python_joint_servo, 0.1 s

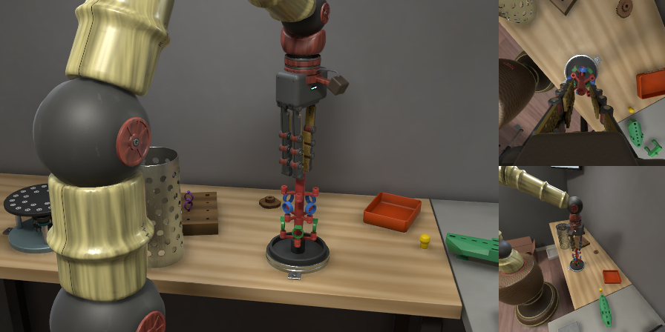R joints 38 2 19 94 0 65 -77, 445 -323 202, 1 0 -100, 63 -78 1, 30. Torso joints 124. Base. Camera -527 -82 606, 91 -14 -38, -15 -99 0
arm.servo_j([0.663, 0.035, 0.324, 1.634, 0.001, 1.138, -1.345])
arm.gripper.move(0.030)
torso.move(0.124)
base.move(0.000, 0.000, 0.000)

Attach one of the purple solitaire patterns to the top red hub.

arm.servo_j([0.621, 0.044, 0.322, 1.622, 0.011, 1.144, -1.316])
